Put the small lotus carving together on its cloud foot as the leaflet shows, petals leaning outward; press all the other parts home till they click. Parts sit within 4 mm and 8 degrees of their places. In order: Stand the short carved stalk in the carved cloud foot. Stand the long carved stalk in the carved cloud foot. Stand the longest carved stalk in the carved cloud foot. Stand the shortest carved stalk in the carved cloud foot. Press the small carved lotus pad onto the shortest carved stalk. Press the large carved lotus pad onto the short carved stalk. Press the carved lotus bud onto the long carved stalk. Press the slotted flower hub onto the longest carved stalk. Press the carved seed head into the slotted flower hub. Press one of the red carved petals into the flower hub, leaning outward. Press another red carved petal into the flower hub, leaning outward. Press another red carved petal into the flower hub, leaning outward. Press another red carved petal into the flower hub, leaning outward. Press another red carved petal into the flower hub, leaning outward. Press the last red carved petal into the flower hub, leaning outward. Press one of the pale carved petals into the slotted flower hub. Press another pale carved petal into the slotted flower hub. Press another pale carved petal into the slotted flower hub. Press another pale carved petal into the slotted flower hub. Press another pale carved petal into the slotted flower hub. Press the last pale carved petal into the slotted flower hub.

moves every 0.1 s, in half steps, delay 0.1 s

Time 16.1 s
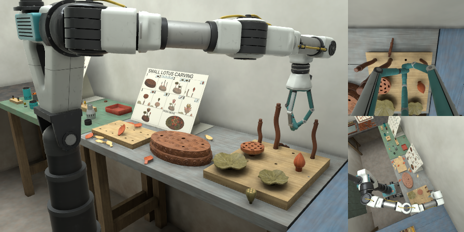C518 R606608515500600500528500404010t500493697i513499698m486506698e543521453

R496464498
R496466498i500502500
hold
hold
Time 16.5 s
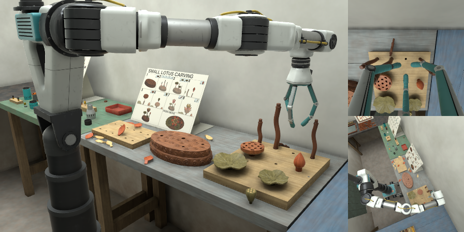C518 R606602515500600500528500404033t500477700i520511699m480511699e543518452

hold
R497496500
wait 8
R496488498m501500500
R496478498i499500500
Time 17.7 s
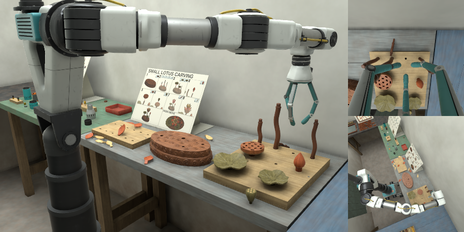C518 R607601515500600500528500404033t500477700i520512699m480511699e543518452

R496470498
R494468500
R494476500
hold
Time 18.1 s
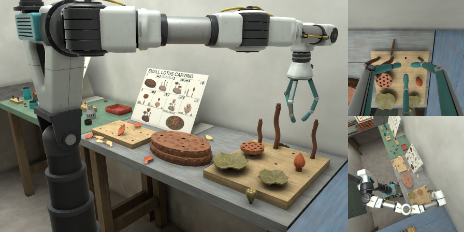C518 R607597515500600500528500404032t500477700i520512699m480511699e543515451

hold
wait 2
R497496500
Re500506506
hold
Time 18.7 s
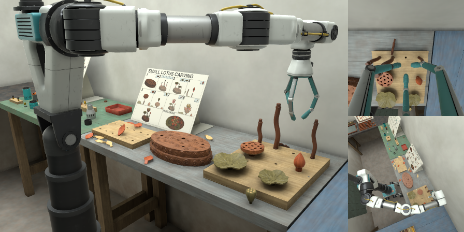C518 R606596515500600500528500404032t500477700i520512699m480511699e543515451

R494496500e503516500
Re503518500
R494496500e504524499
Re506526500
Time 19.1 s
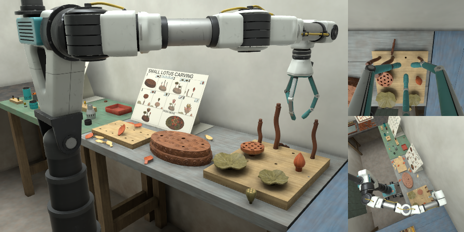C518 R606596515500600500528500404032t500477700i520512699m480511699e544517450

Re507528499
Re509530498
Re509532498
Re509534498
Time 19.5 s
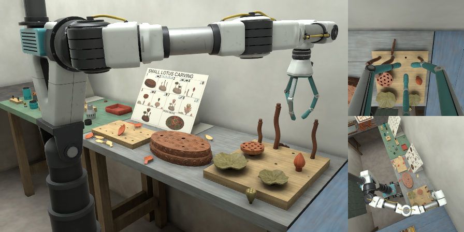C518 R606596515500600500528500404032t500477700i520512699m480511699e545520449

Re509534498
R496496498e510534499
Re510534499
Re510534499
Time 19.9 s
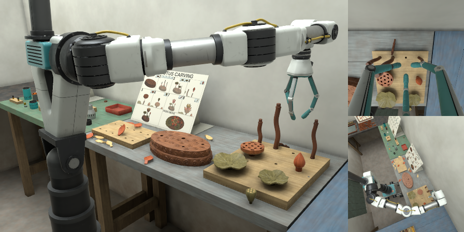C518 R606596515500600500528500404032t500477700i520512699m480511699e547525447

Re511534500
R497498500e510534499
Re510530502
Re508528503
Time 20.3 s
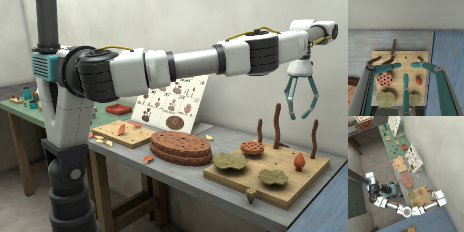C518 R607596515500600500528500404032t500477700i520512699m480511699e549531446

R496498501e507522505
R496500501e505520506
Re504516507
hold
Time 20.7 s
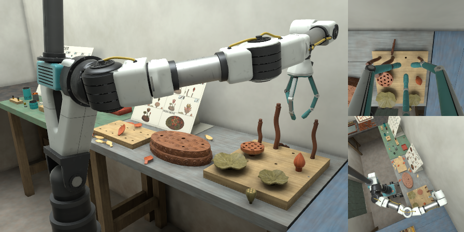C518 R607596515500600500528500404032t500477700i520512699m480511699e550534446

hold
hold
hold
R494492500t500504500i497498500m503498500
R493480501t500505499i495496499m506497499
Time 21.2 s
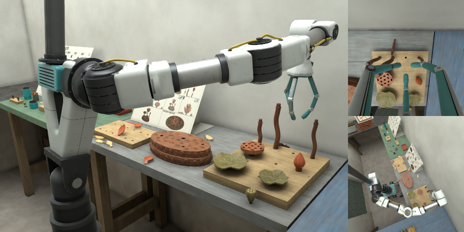C518 R606596515500600500528500404032t500477700i519512699m481511699e550535446

R488458508500498500500t500518494i479487492m521488492
R477438519500496500500t500501500i499499500m501500500
R457424539500490500500t500509497i489494496m511494496
R438422557500486500500t500492503i510506504m490506504
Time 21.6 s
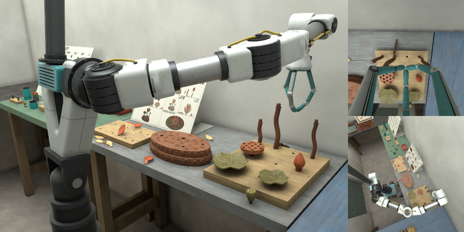C518 R605589517500600500529500404009t500487697i509505697m491505696e550532447

R418440576500482500500
R407468588500480500500
R409512587500480500500
R418550579500482500500m499500501
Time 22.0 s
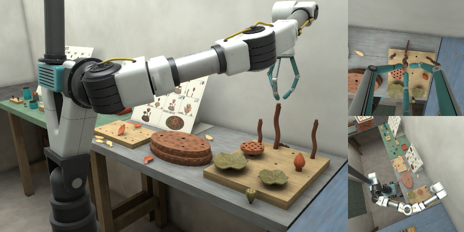C518 R592581529500600500539500408023t500482699i516509699m485509699e548528452

R435582560500486500500
R452596542500488500500
R469588526
R482570513
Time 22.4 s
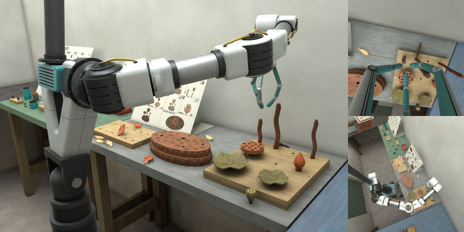C518 R582593539501600499546499411023t500482699i516509699m484509700e549532457

R491544505
R494526500
hold
hold
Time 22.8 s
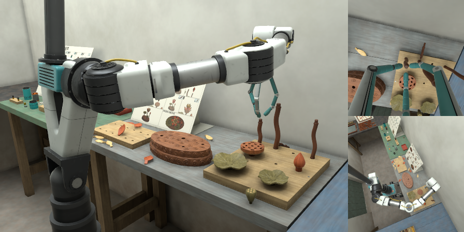C518 R581601540501600500547499412023t500482699i516509699m484509700e549537457

hold
R496498501
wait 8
R499504499
R499510496
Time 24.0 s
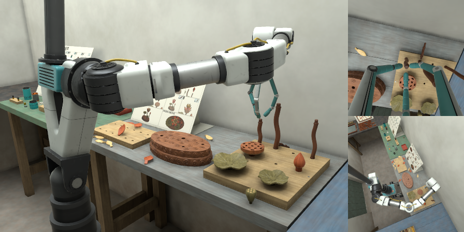C518 R581601540500600500547500412023t500482699i516509699m484509700e549537457

R499518496501502501500
R499520496
R497518497
R496516498
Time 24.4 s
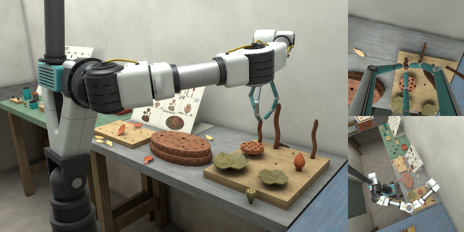C518 R581604540500600500546500411023t500482699i516509699m484509700e550539456

R497512500
R497508500
hold
hold
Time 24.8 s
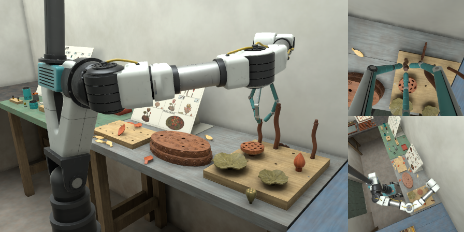C518 R581607539500600500546500411023t500482699i516509699m484509700e550540455

hold
Rt500502501i498499501m503498500
Rt500504501i497498501m505497500
Rt500505500i496498500m505497500
Rt500506500i495497500m505497500
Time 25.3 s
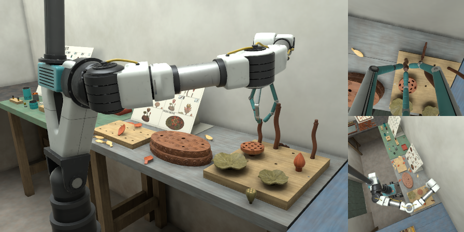C518 R581607539500600500546501411017t500485700i514508700m488507700e550540455

Rt500504498i495497498m505498498
Rt500514495i482490493m517490493
Rt500523490i471483485m529483485
R497496500t500525489i468482483m531482483
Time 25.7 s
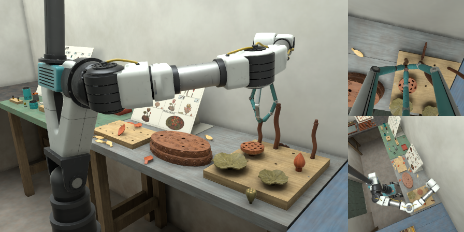C518 R581607539500600500546501411007t500490698i510505699m492505699e550540455

R497492500t500524490i469483484m530482484
R497486500t500522490i470483484m529482484
R496482501t500522491i469483484
R496478501
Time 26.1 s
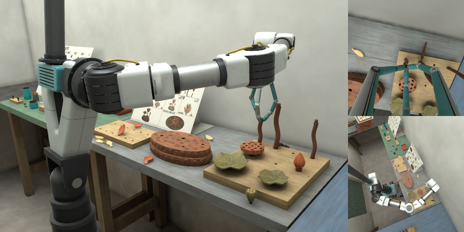C518 R581606539500600500546500411006t500491698i509505699m492505699e550540455

R497476500t500523490i468482483m530481483
R497474500
R497472500
R497470500
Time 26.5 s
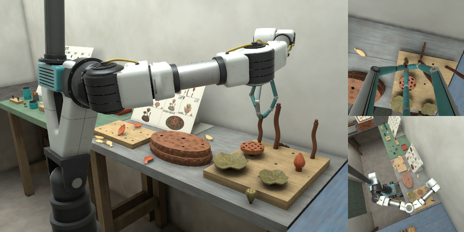C518 R581602539500600500546500411006t500491698i509505699m492505699e550538456

R497472500
R497476500
R496482498i467482482m531480482
hold
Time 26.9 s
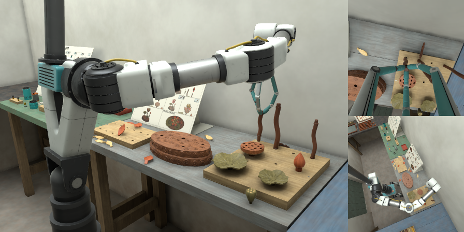C518 R581598539500600500546501411006t500491698i509505699m492505699e549536456

hold
R497496500
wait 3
R486494502
R470490503499500499500
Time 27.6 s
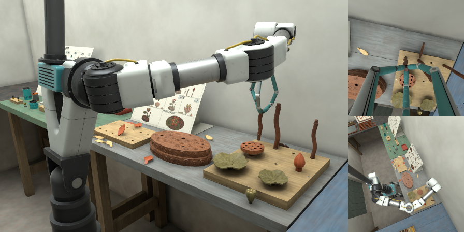C518 R581597539500600500546501411006t500491698i509505699m492505699e549536456

R439484508499502499500
R408480512e500488492
R376480516499504499500e500488494
R356480516e499484499
